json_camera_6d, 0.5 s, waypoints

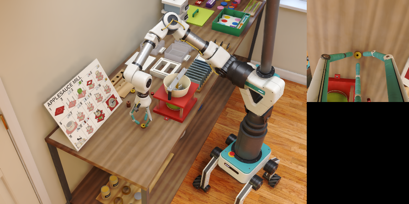R -54 109 1777, -1 73 69, -60 -55 58, 40, tips 0 -26 200, 22 13 199, -23 13 199. Base. Camera 2119, 0 -73 -69
{"arm": {"position": [-0.054, 0.109, 1.777], "rotation": [-0.798, 0.409, -0.442, -0.603, -0.552, 0.576], "gripper": 0.040, "thumb": [0.000, -0.026, 0.200], "index": [0.022, 0.013, 0.199], "middle": [-0.023, 0.013, 0.199]}, "base": [0.000, 0.000, 0.000]}

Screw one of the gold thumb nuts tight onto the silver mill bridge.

{"arm": {"position": [-0.054, 0.124, 1.789], "rotation": [-0.805, 0.403, -0.435, -0.593, -0.551, 0.587], "gripper": 0.040, "thumb": [0.000, -0.025, 0.200], "index": [0.022, 0.012, 0.200], "middle": [-0.022, 0.013, 0.200]}, "base": [0.000, 0.000, 0.000]}
